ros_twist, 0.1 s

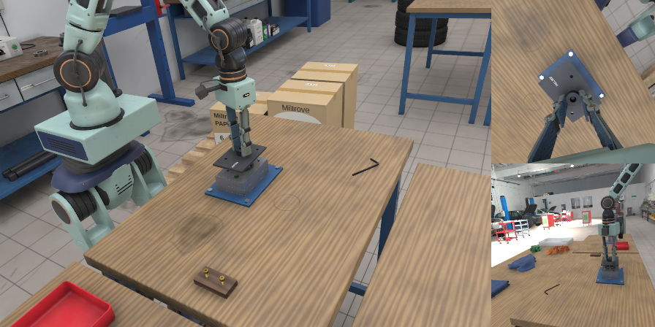R 422 118 994, -1 0 -100, -92 38 1, 29. Base. Camera 928 -589 1477, -49 69 -53, 85 52 -11

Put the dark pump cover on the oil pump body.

twist: {linear: {x: 0.003, y: 0.003, z: -0.027}, angular: {x: 0.00, y: 0.00, z: 0.00}}
gripper: {position: 0.018}
cmd_vel: {linear: {x: 0.000, y: 0.000}, angular: {z: 0.00}}
